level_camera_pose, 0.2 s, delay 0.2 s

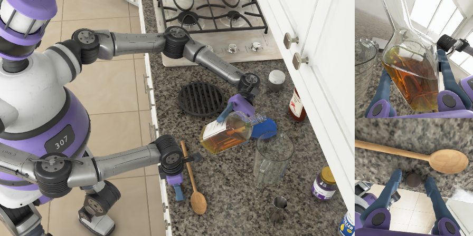R 29 1238 783, 17 98 3, 13 0 -99, 56. L 200 1090 908, -34 1 -94, -73 -64 26, 98. Camera 2171, 2 75 66, 100 -2 0
R507810446517598503513500401056 L550773477466501406427436526098

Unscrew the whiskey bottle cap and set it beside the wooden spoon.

R505803446522597503513500401056 L549773477466500406437426523088
